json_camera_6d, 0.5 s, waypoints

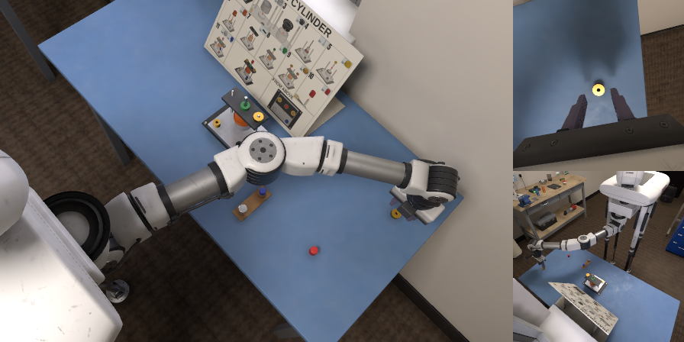R 369 96 1040, 1 32 95, 69 69 -23, 44. Base. Camera 1021, 8 -38 -92
{"arm": {"position": [0.369, 0.096, 1.040], "rotation": [0.725, -0.654, 0.216, 0.689, 0.686, -0.235], "gripper": 0.044}, "base": [0.000, 0.000, 0.000]}

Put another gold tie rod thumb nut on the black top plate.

{"arm": {"position": [0.368, 0.102, 1.058], "rotation": [0.725, -0.656, 0.210, 0.688, 0.685, -0.238], "gripper": 0.044}, "base": [0.000, 0.000, 0.000]}
